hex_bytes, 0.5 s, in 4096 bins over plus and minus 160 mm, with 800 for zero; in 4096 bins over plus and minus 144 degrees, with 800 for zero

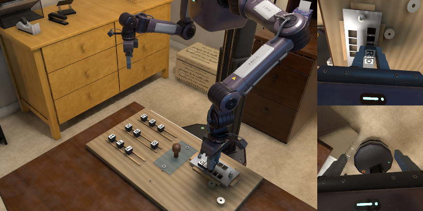R -140 764 1404, 0 100 0, -1 0 100, 110. L 197 818 760, 0 100 0, -69 0 -73, 25. Base. Camera 1656, 0 60 80, 100 -1 0

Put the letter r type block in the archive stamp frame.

8008008008008008000007FD8058A1800800800D3B800800800
